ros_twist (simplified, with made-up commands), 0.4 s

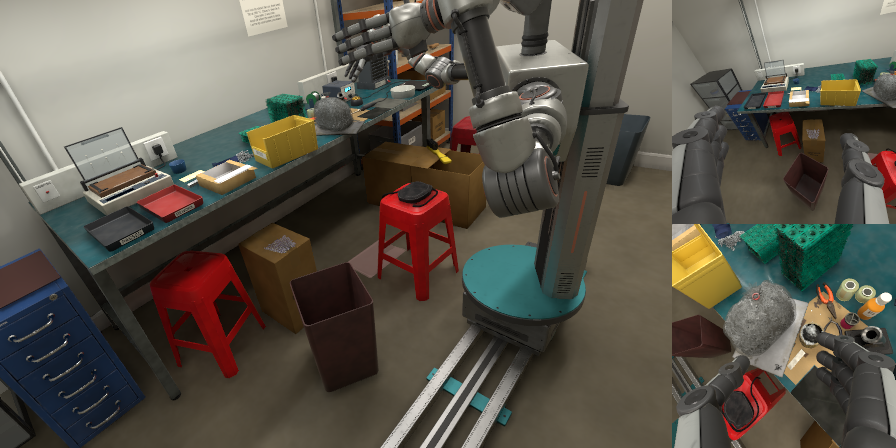R 691 -510 955, 55 24 -80, 34 -94 -5, 77, tips 0 -50 145, 23 45 147, 0 45 147, -23 45 147. L 449 395 1193, 90 -28 -32, -37 -89 -25, 126, tips 0 76 145, 23 -74 147, 0 -74 147, -23 -74 147. Base. Camera 282 1246 1318, 28 -80 -53, -96 -24 -15

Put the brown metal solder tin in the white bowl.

right_twist: {linear: {x: 0.101, y: -0.081, z: -0.120}, angular: {x: -0.18, y: 0.21, z: -0.15}}
right_gripper: {position: 0.075}
right_thumb: {thumb_x: 0.000, thumb_y: -0.009, thumb_z: -0.002}
right_index: {index_x: 0.000, index_y: 0.010, index_z: 0.000}
right_middle: {middle_x: 0.000, middle_y: 0.010, middle_z: 0.000}
right_ring: {ring_x: 0.000, ring_y: 0.010, ring_z: 0.000}
left_twist: {linear: {x: 0.000, y: 0.000, z: 0.000}, angular: {x: 0.00, y: 0.00, z: 0.00}}
left_gripper: {position: 0.126}
left_thumb: {thumb_x: 0.000, thumb_y: 0.000, thumb_z: 0.000}
left_index: {index_x: 0.000, index_y: 0.000, index_z: 0.000}
left_middle: {middle_x: 0.000, middle_y: 0.000, middle_z: 0.000}
left_ring: {ring_x: 0.000, ring_y: 0.000, ring_z: 0.000}
cmd_vel: {linear: {x: 0.000, y: 0.000}, angular: {z: 0.000}}
